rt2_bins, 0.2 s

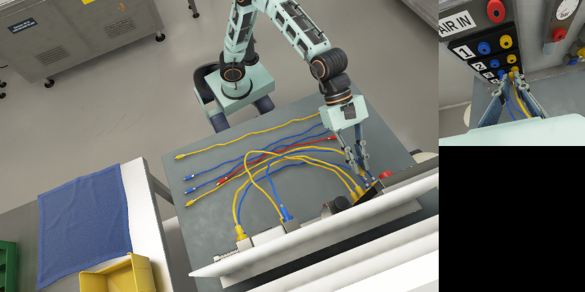R 665 72 197, 76 -10 -64, -13 -99 0, 13. Camera 803 -270 934, -47 5 -88, 45 87 -19

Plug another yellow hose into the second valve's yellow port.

0 136 122 132 128 128 127 255
